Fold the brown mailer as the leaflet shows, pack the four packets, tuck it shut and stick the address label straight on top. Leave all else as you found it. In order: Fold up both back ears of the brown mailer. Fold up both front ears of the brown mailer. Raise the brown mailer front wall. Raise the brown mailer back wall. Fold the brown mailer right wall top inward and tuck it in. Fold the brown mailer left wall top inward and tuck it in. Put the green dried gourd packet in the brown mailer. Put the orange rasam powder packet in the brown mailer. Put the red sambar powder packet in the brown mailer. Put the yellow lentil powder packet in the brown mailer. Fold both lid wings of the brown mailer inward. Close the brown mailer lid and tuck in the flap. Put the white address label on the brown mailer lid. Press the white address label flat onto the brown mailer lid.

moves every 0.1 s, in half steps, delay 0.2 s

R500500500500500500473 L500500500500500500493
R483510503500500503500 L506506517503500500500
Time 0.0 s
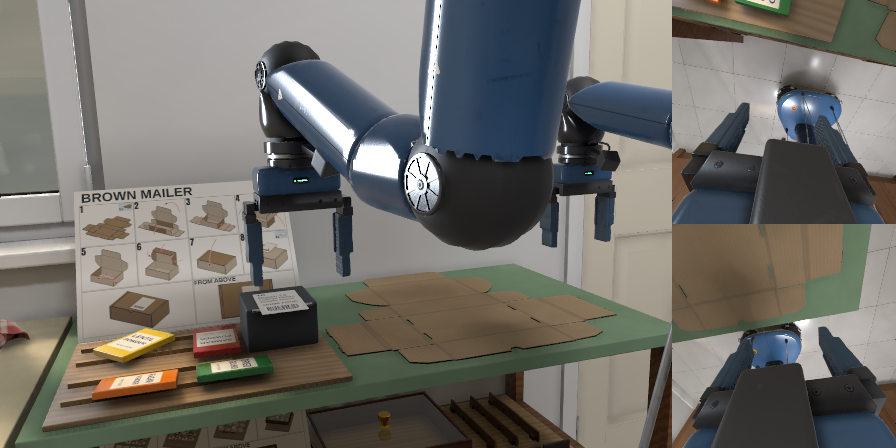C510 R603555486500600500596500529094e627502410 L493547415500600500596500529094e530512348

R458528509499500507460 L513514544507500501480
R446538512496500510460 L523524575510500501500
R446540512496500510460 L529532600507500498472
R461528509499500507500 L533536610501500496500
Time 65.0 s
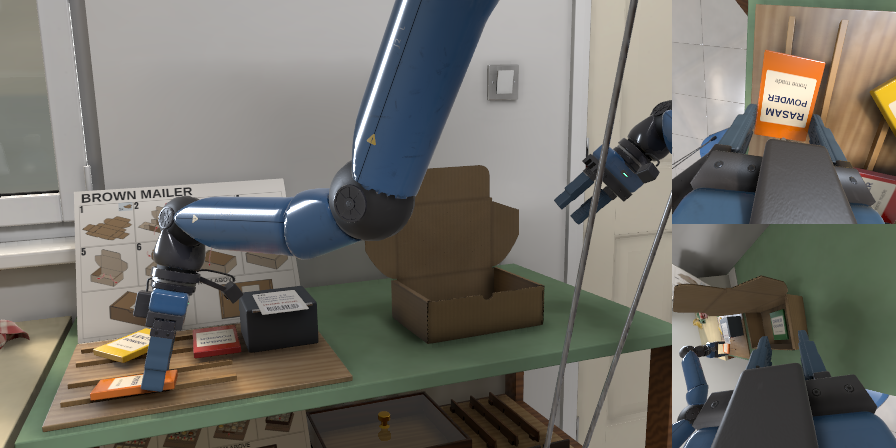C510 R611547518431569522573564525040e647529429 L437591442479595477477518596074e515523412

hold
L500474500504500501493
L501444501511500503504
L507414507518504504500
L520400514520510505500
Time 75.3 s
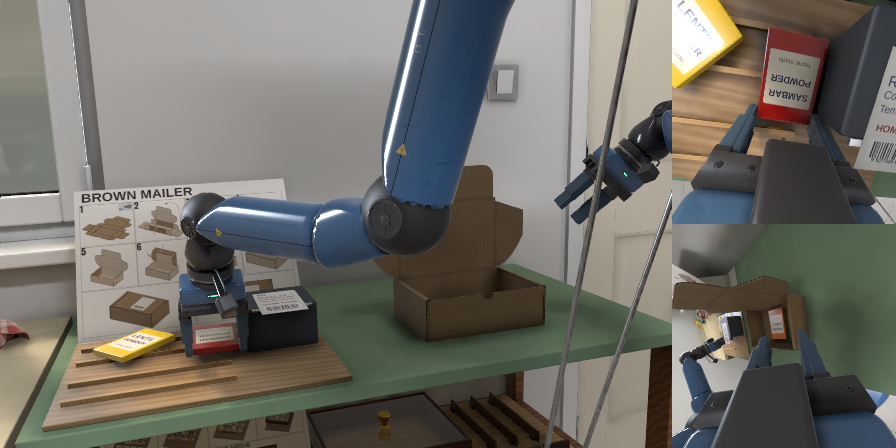C510 R611548518431569522573564525040e647529429 L453588468492595529597501526073e524527406

L501418493
L500434494
L497462497
hold
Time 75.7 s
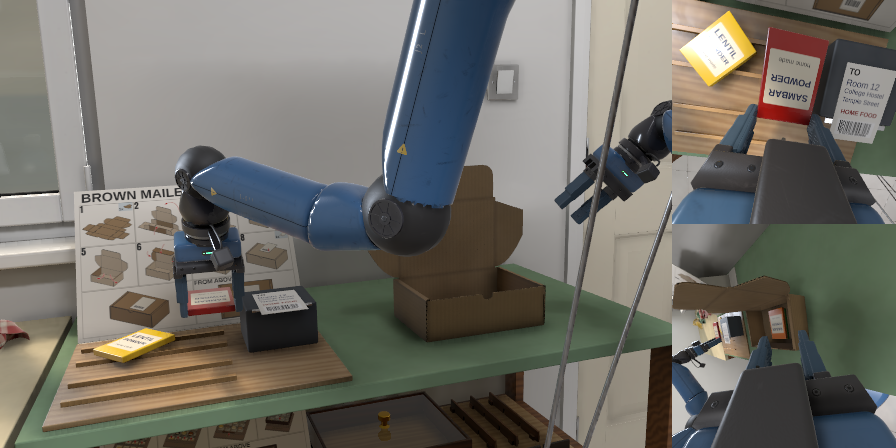C510 R611547518431569522573564525040e647529429 L453571467491595530596500526073e524527406

hold
hold
L518474501
L540454502
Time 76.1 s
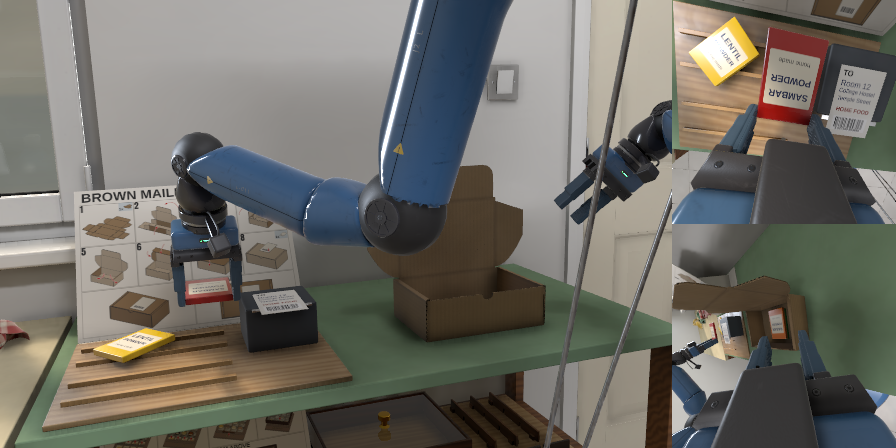C510 R611547518431569522573564525040e647529429 L452568467492595530597500526073e523526406

L572466511
L602486524499500499500
L615498531
L618502530
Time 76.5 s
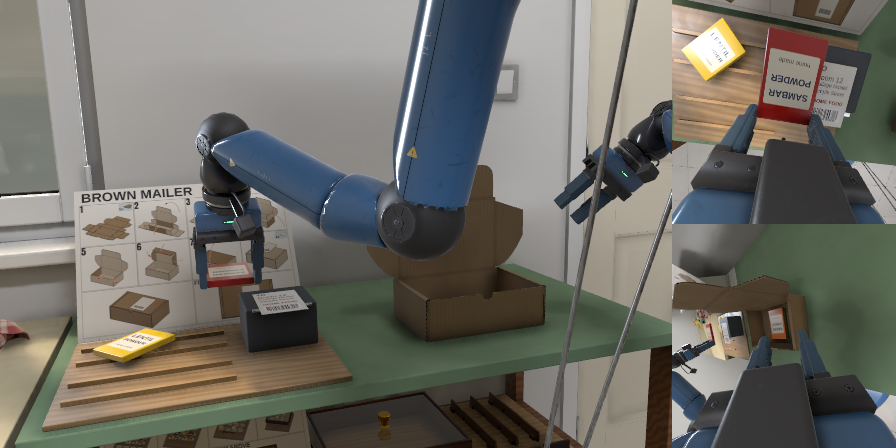C510 R611547518431569522573564525040e647529429 L464562469491595529596501526073e528528405

L618504530500498497500
L618504530
L617506532
L615508533
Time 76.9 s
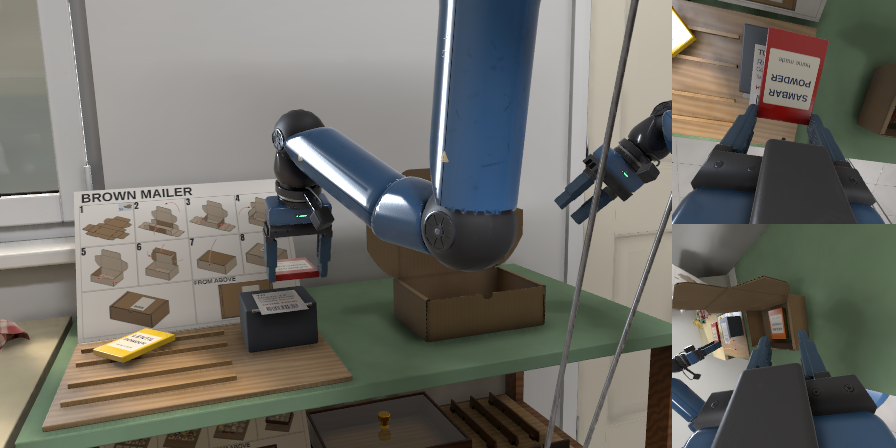C510 R611547518431569522573564525040e647529429 L490562475491596528596501528073e539529398

L617508535
L615510536499500499500
L615510539
L615512539
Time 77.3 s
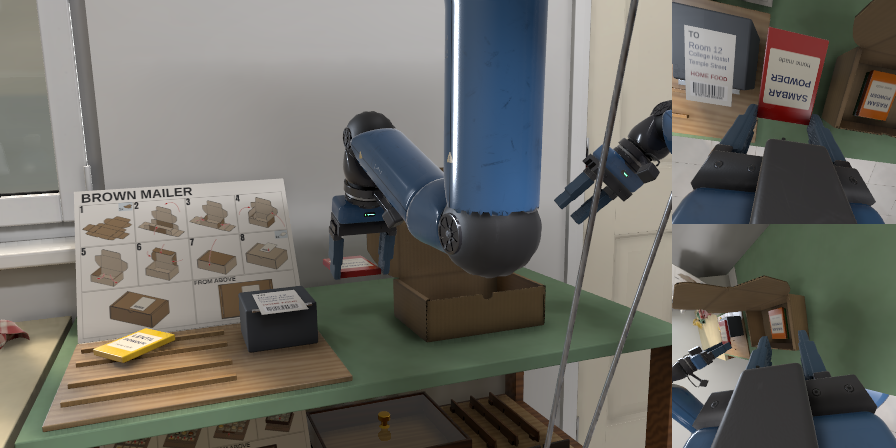C510 R611547518431569522573564525040e647529429 L518564483491596528596501528073e543530392

L615512539
L617512540
L615512542
L611512540500500497500
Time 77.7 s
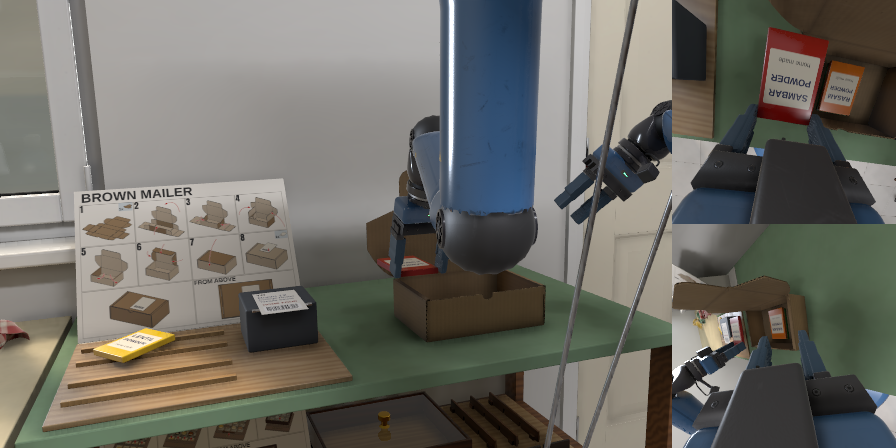C510 R611547518431570522573564525040e647529429 L540566489491596527596501528073e543530395

L598510534
L575508526
L541504515
L514500505
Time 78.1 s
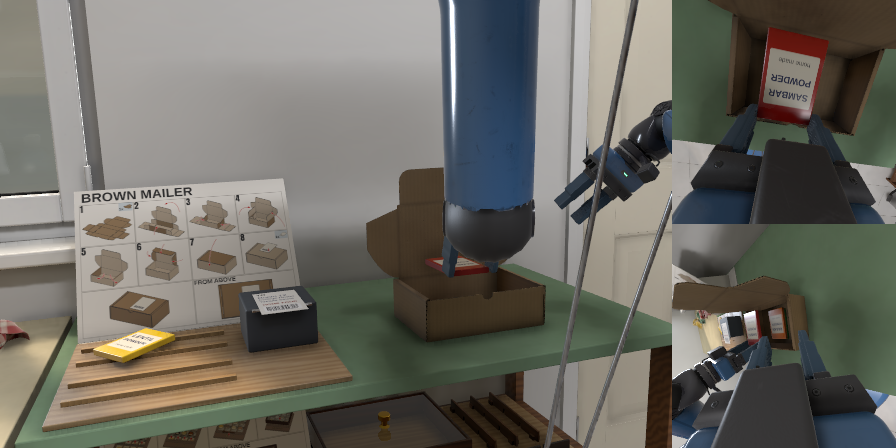C510 R611548518431569522573564525040e647529429 L565569497492596527596500528073e547529406

hold
hold
L499522504
L497548509
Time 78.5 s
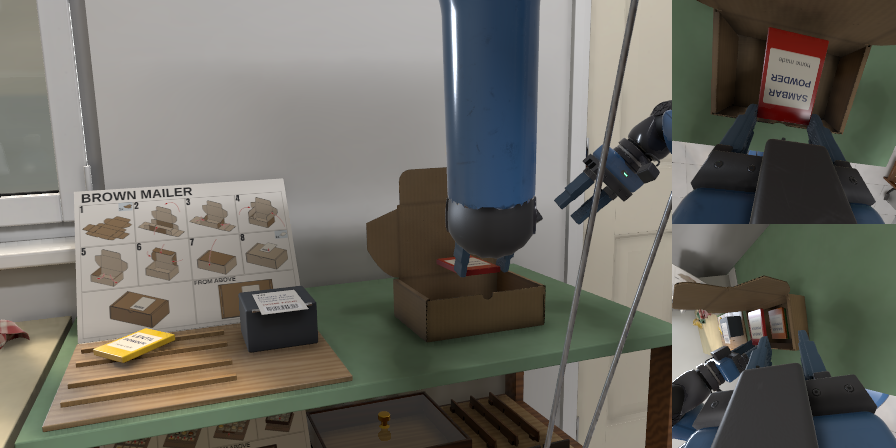C510 R611547518431569522573564525040e647529429 L566569498492596527596500528073e547528407

L496564510
L496568510
L497560509
L499546504500500500517
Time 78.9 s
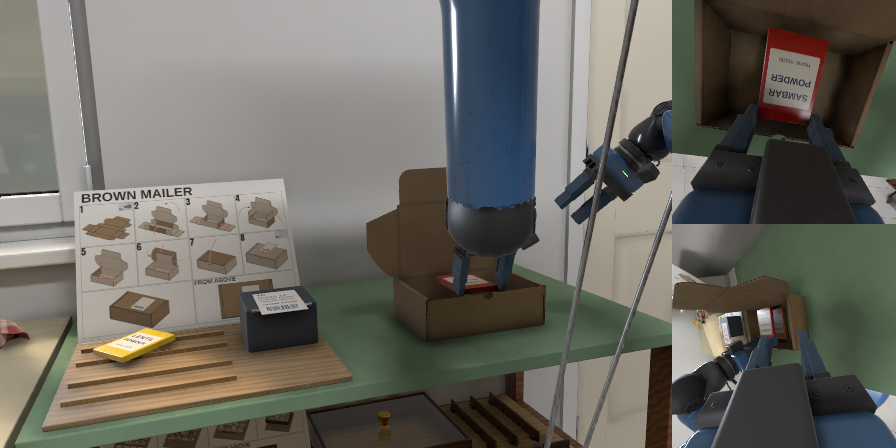C510 R611547518431569522573564525040e647529429 L566582500492596527596500528073e547528408

L499524501
L500506500
hold
hold
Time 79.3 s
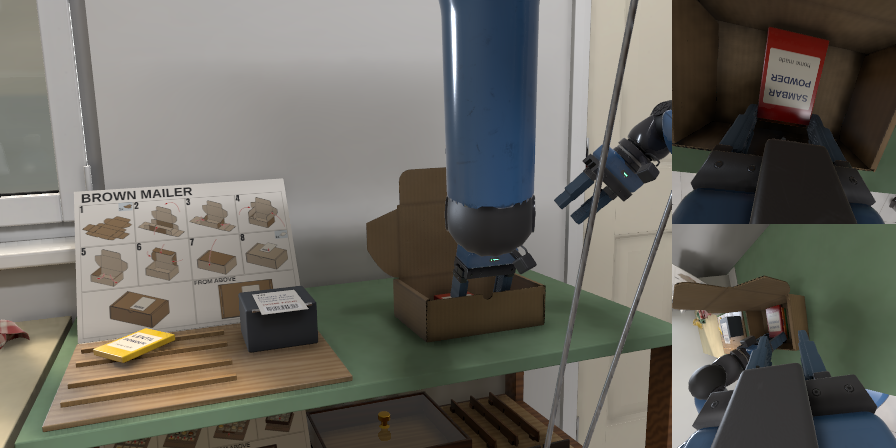C510 R611547518431569522573564525040e647529429 L566588501492596527596500528083e547528408

hold
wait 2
L500472500
L497440500500500500504
L486414497
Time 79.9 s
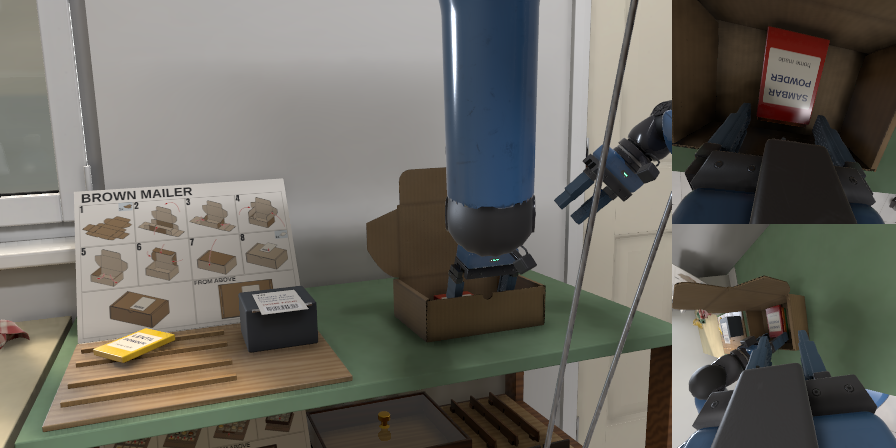C510 R611548518431569522573564525040e647529429 L566586501492596527596500528090e547528408

L469404495
L433426488
L402458483
L385482481
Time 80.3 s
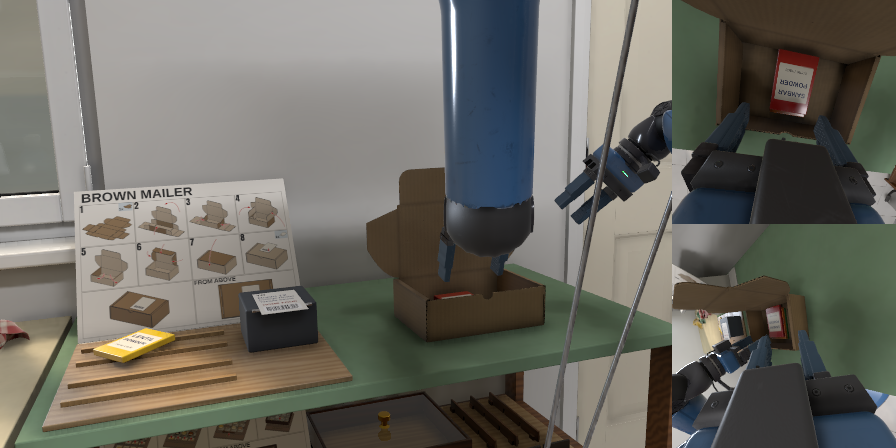C510 R611547518431569522573564525040e647529429 L558568500492596527596500528094e546528407

L379492481497500500500
L379496481
L379496481
L379494481499502501500
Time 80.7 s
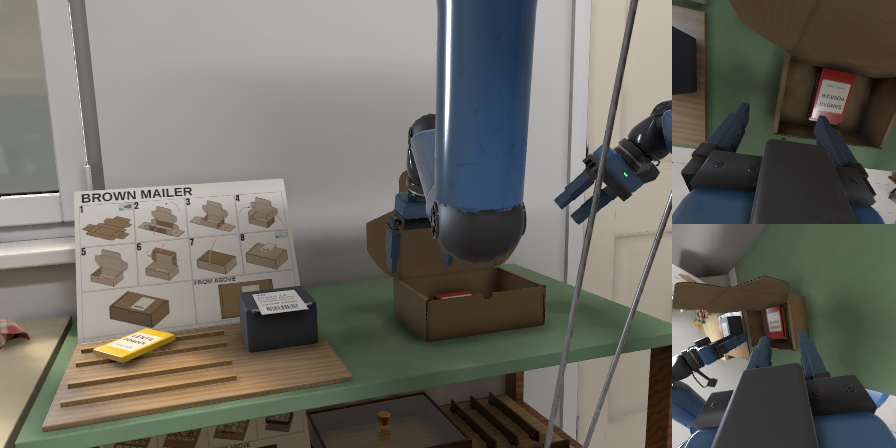C510 R611547518431569522573564525040e647529429 L532565496493596526596499528094e542529404

L379492481499504501500
L379488481499508501500
L382482481499514501500
L384476482499518501500
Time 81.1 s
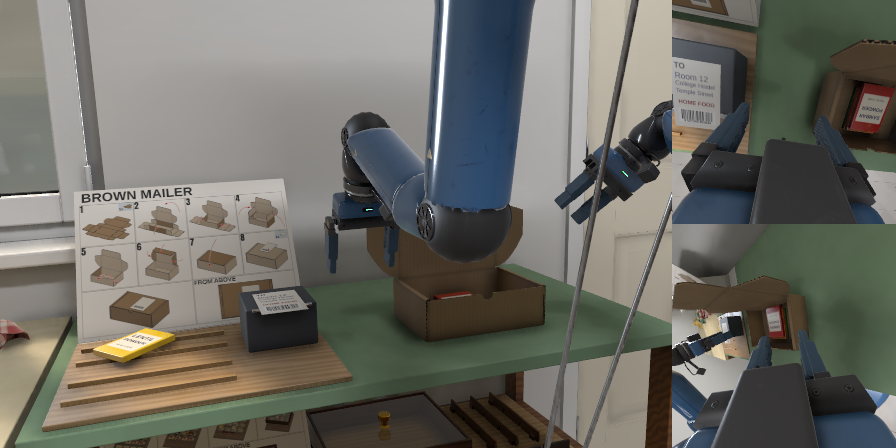C510 R611547518431569522573564525040e647529429 L510564493494596526597499525094e539529405

L384472482499522501500
L385468481499526501500
L388464481499528501500
L388464481499530501500
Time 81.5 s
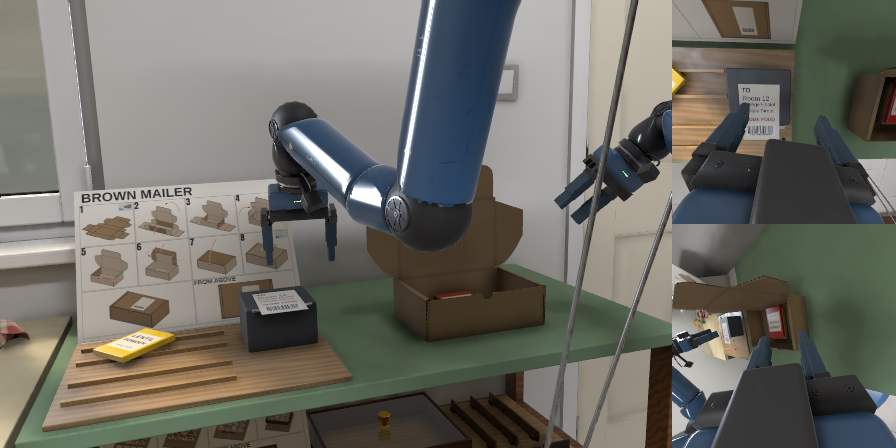C510 R611547518431569522573564525040e647529429 L484558489498597526600499510094e531527411

L388464481500530500500
L389462482500530500500
L389462482500530503500
L388464481500530503500
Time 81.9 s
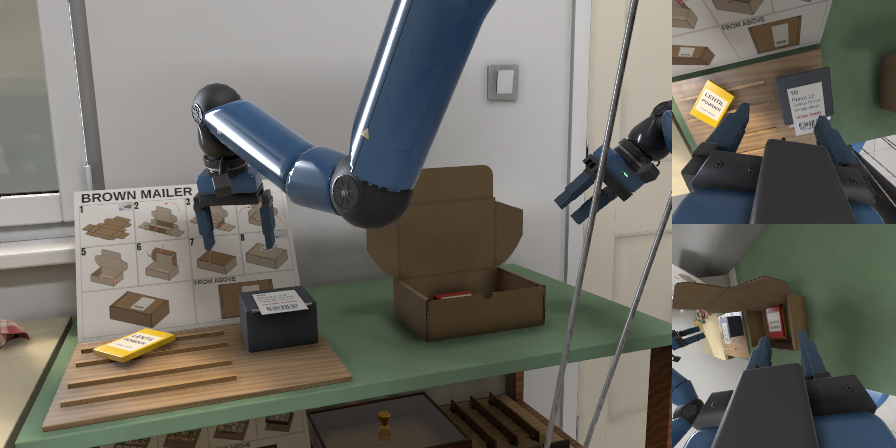C510 R611547518431569522573564525040e647529429 L456549485505597525599499484094e510519421

L389466482500530500500
L389470482500530500500
L391480481500530503500
L408490483500524503500
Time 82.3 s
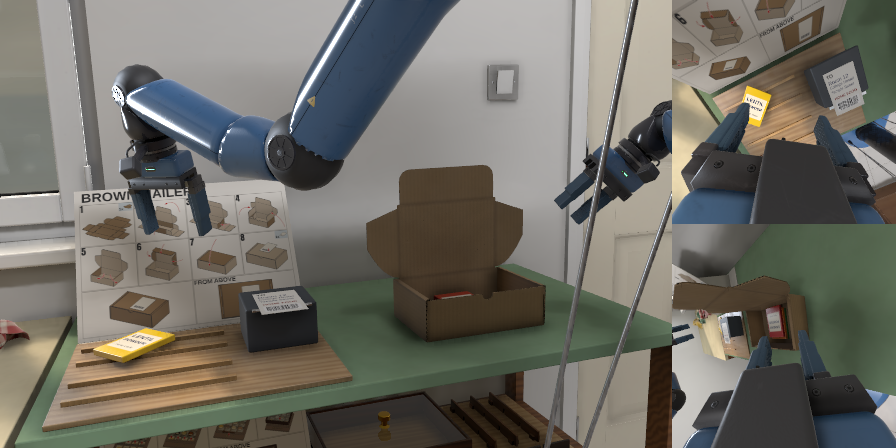C510 R611547518431569522573564525040e647529429 L435543482510597524593499464094e496509425

L432498487500518503500
L465500494500510503500
L489500497
hold
